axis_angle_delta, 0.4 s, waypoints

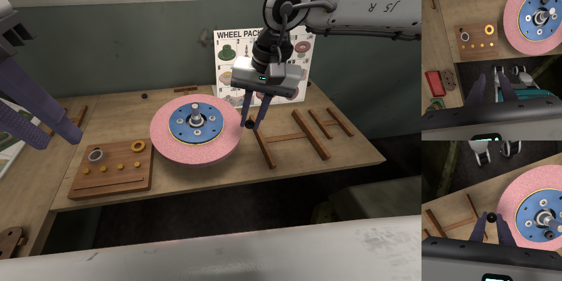R 423 -146 163, -1 0 -100, 41 91 0, 26. L 301 210 303, -1 0 -100, 12 -99 0, 35. Base. Head -5 54. Camera 143 -7 481, 58 -6 -81, -9 -100 0

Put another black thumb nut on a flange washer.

right position: 0.4 8.1 1.1; rotation: 0.01 -0.01 1.00 36.1; gripper: 0.0
left position: 0.0 0.0 0.0; rotation: -0.99 0.10 -0.01 0.1
head: -0.1 0.0
